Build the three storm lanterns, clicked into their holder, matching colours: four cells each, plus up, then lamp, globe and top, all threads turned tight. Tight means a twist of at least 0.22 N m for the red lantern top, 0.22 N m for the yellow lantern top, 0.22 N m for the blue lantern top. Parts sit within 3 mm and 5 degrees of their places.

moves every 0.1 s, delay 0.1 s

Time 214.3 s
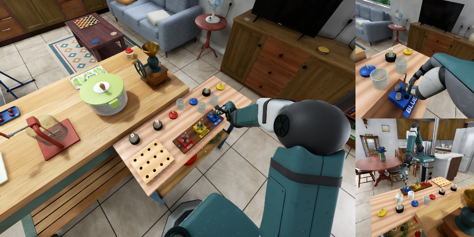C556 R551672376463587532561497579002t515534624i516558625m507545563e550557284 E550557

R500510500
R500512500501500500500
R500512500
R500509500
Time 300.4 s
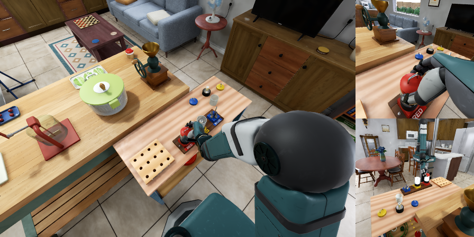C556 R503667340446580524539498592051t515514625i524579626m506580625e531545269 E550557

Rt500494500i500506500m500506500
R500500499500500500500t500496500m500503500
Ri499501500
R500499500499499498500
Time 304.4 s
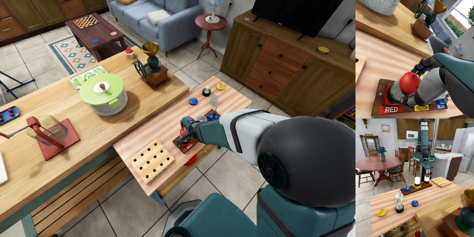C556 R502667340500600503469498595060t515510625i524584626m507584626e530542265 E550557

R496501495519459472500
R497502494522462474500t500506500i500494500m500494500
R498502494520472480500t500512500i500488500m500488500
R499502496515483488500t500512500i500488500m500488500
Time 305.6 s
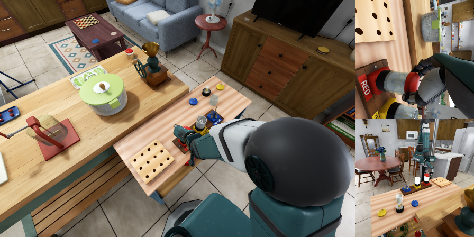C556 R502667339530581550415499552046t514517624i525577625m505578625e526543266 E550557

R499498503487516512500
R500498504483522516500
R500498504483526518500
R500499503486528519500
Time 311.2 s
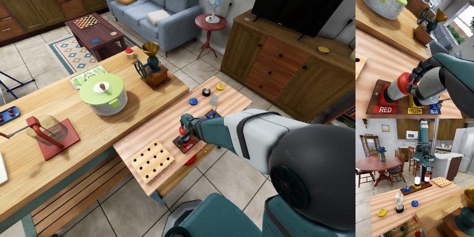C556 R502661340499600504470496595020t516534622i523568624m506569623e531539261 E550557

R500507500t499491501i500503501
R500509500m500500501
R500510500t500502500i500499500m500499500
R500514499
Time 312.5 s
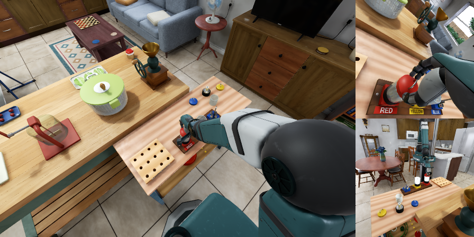C556 R502664341499600504470496595042t515517623i524573625m507575624e530541265 E550557

R500502499t501507500m500497500
R500502499t500502500i500499500m500499500
Rt500498500i500501500m500501499
Rt500496500i500503500m500503500
Rt500494500i500505500m500505500
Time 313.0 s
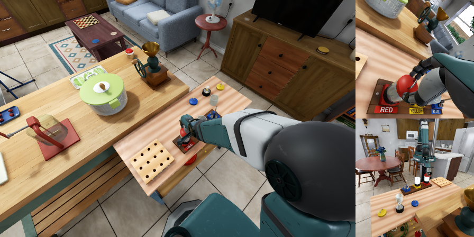C556 R502663340499600504470496595043t515517624i524574626m507576624e530540263 E550557

Rt500490500i500512499m500507500
Rt500490500i500513499m500506500
Rt500495501i500507500m500504501
Rt500501501i500500501
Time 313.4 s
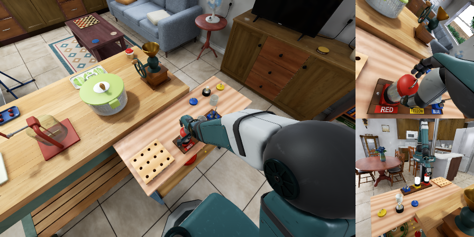C556 R502664340499600503470496595061t515508624i524585625m507583624e530540263 E550557

R500503500499500500500
R500506500i500498500
R500507500499500500500
R500507500499500500500t500503500i500496500m500495500
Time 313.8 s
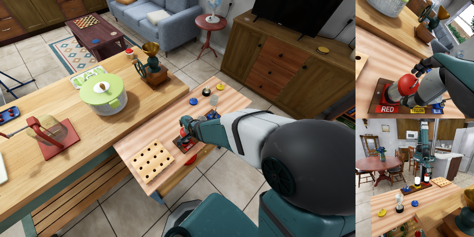C556 R502665340499600503470497595062t515508625i524585626m507585625e530541264 E550557

R500505500i500495500
Ri500495500m500495500
Rt500503500i500496500m500499500
hold
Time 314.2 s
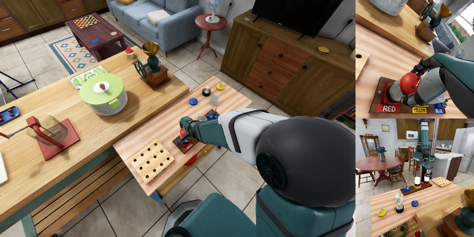C556 R502667340499600502470498595054t515511625i524580626m507580626e530542265 E550557

Rt500504500
Rt501509499i499495499m500494499
R501498500t502531493i498484497m499483496
R501497500t505548483i497475493m499475491
R500497500t504543486i498477495m499477493
Rt503535490i498482496m500482494
Rt503527493i499486497m500486496
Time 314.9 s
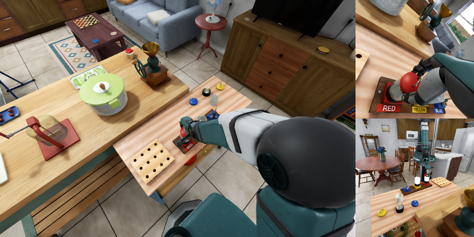C556 R502667340499600502470498595047t515515625i524577625m506578625e530542265 E550557

R500497500t502519496i499490498m500490497
Rt501512498i499494499m500494498
R500499499t500505500i499498500m500498500
R500501499t500500501i500501500m500501500
Rt500498500i500503500m500503500
Rt500496500i500505500m500505500
Rt500492499i500509500m500509500
R500500500t501495500i500506500m500506500
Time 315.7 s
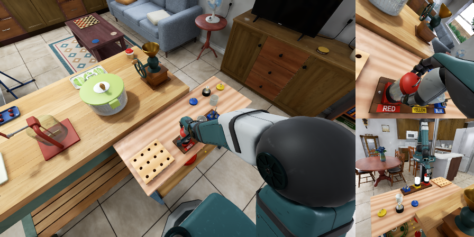C556 R502667340499600502470498595055t515511625i524580625m506582625e530542265 E550557

R500494500t501499500i500502500m500501500
R500488500
R501481499
R501476499t500501500
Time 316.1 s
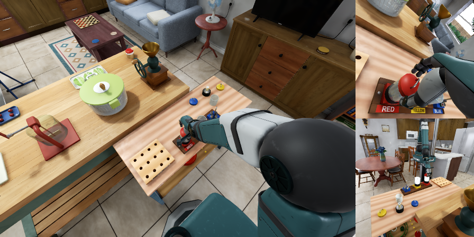C556 R502663340499600502470498595064t515507625i524585625m506586625e531540262 E550557

R500475500499500500500
R500476500
R500480500499500499500
R500485500
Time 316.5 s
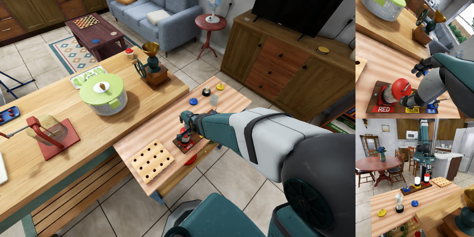C556 R502654340499600501470499595063t515508624i524585625m506586625e532537256 E550557

R500492501499500500500
hold
R500500500
hold
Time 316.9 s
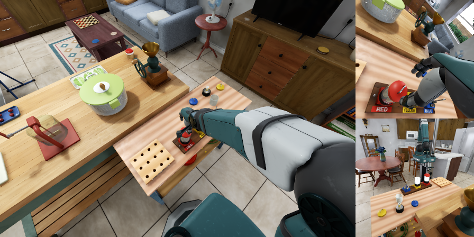C556 R502650340500600500470500595063t515508624i524585625m506586625e533535254 E550557

hold
hold
B504500500
B514500500
B528500501
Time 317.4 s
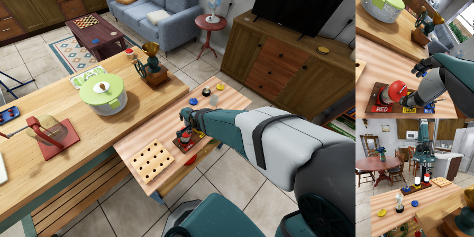C556 R502650340500600500470500595063t515508624i524585625m506586625e535535255 E550557

B542500502
B552500502
B557500502
B558500502
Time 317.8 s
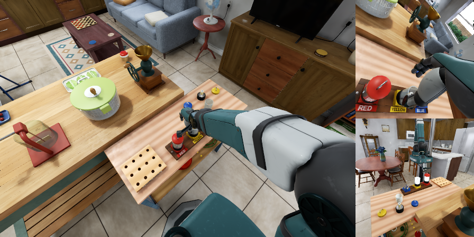C556 R502650340500600500470500595063t515508624i524585625m506586625e533535254 E550557

B556500502
B549500502
B539500502
B525500501
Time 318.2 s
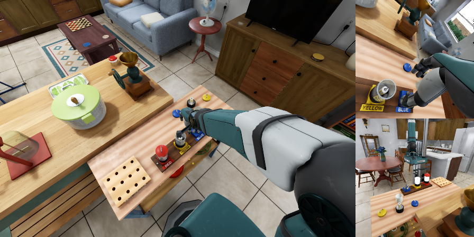C556 R502650340500600500470500595063t515508624i524585625m506586625e533535253 E550557

hold
hold
hold
hold
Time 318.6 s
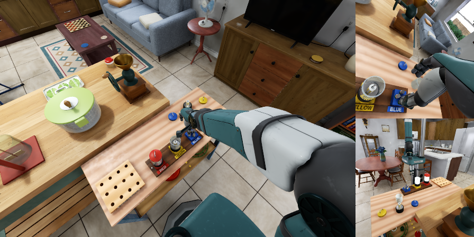C556 R502650340500600500470500595063t515508624i524585625m506586625e534535254 E550557

hold
hold
hold
hold
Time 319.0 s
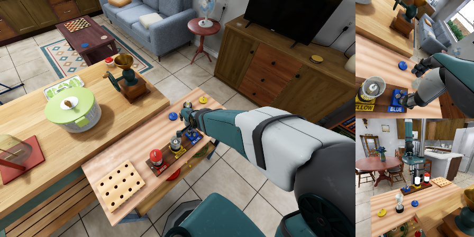C556 R502650340500600500470500595063t515508624i524585625m506586625e533535254 E550557

hold
R501503507500501500500t500512500i500488500m501488500
R502506515
R503512529501502500500t500511500i500489500m500488500
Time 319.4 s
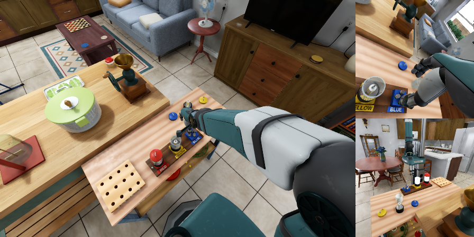C556 R502651342500600500471500596051t515514625i524579626m507580626e533537257 E550557

R504517541501503500500t500503500
R506521550501504501500t500503500
R507523555502504501500t500502499i500498499m500498499
R507523556502504500500t501512498i499493499m500494498
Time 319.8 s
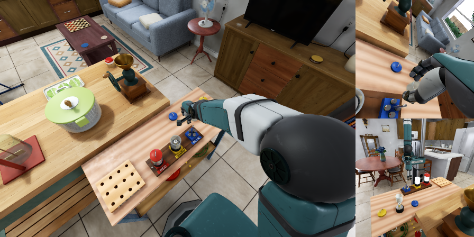C556 R504657358500600500475499597037t515520625i524572626m506572626e531544269 E550557

R507523555502503500500t500501500i500501500m500501500
R507523555502503500500i500502501m500502501
R507523555502503500500m500503501
R507522552502503500500i500501500
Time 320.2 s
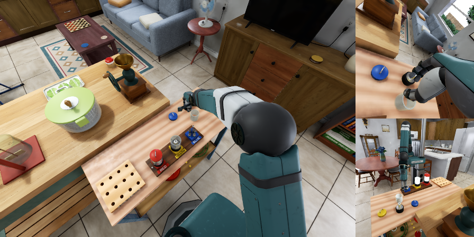C556 R506669385500600502480498598033t515523624i524571626m506571625e530566290 E550557

R506519546502502500500
R505514534502502500500
R503508521
R501503510
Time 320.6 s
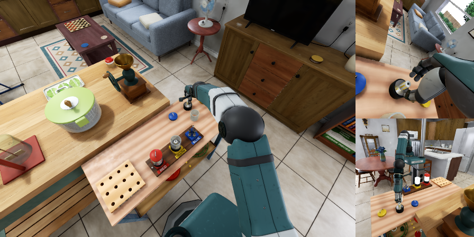C556 R508676401500600503483497598034t515522624i524571625m506571625e530579297 E550557

hold
hold
hold
R500504499
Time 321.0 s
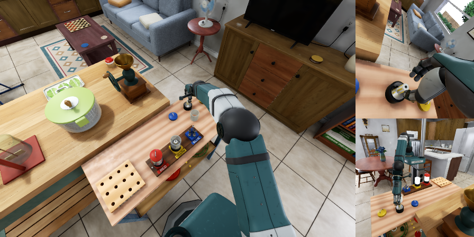C556 R508677404499600504483496598034t515522624i524571625m506571625e530582298 E550557

R500510499
R500515500
R500518500
R500517500
